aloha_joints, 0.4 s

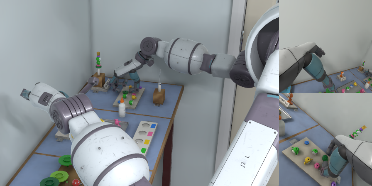R joints 35 32 -8 65 51 -60 -34, 770 -468 810, 1 -1 -100, 93 38 1, 21, tips 24 30 133, 25 87 135, 8 54 93. L joints 15 54 -9 119 65 -37 43, 635 252 1126, 27 -72 -63, -95 -10 -29, 119, tips 21 13 152, 30 -130 154, 6 -130 154. Torso joints 569. Base. Camera -76 1231 1762, 37 -81 -45, -91 -42 2
[0.265, 0.946, -0.153, 2.069, 1.137, -0.643, 0.745, 1.00, 0.021, 0.013, 0.152, 0.030, -0.130, 0.154, 0.006, -0.130, 0.154, 0.619, 0.555, -0.142, 1.129, 0.889, -1.055, -0.591, 0.17, 0.024, 0.030, 0.133, 0.025, 0.087, 0.135, 0.008, 0.054, 0.093, 0.569, 0.000, 0.000, 0.000]

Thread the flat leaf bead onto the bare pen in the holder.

[0.265, 0.946, -0.153, 2.069, 1.137, -0.643, 0.745, 1.00, 0.021, 0.013, 0.152, 0.030, -0.130, 0.154, 0.006, -0.130, 0.154, 0.616, 0.557, -0.141, 1.136, 0.890, -1.058, -0.588, 0.10, 0.024, 0.035, 0.133, 0.026, 0.079, 0.136, 0.009, 0.055, 0.093, 0.569, 0.000, 0.000, 0.000]
